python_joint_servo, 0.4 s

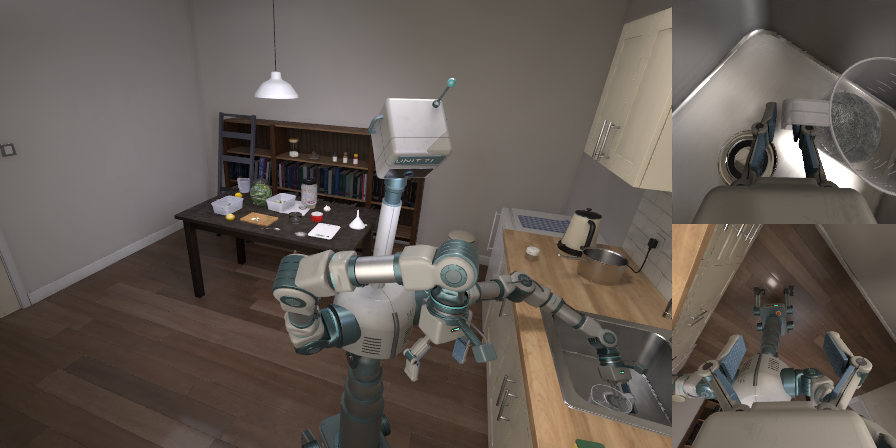R joints 161 18 -121 69 -33 108 -136, 436 -118 528, 0 0 -100, 0 -100 0, 96. L joints 91 89 -110 59 154 -44 -74, 462 728 45, 69 -18 -70, -21 -98 4, 19. Torso joints 255. Base. Camera 796 -493 1022, -83 38 -40, 40 92 3
right.servo_j([2.809, 0.310, -2.110, 1.204, -0.579, 1.888, -2.381])
right.gripper.move(0.096)
left.servo_j([1.585, 1.556, -1.928, 1.022, 2.690, -0.773, -1.295])
left.gripper.move(0.019)
torso.move(0.255)
base.move(0.000, 0.000, 0.000)

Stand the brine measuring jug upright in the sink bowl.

right.servo_j([2.810, 0.312, -2.110, 1.207, -0.579, 1.888, -2.380])
left.servo_j([1.610, 1.616, -1.888, 1.067, 2.604, -0.804, -1.245])
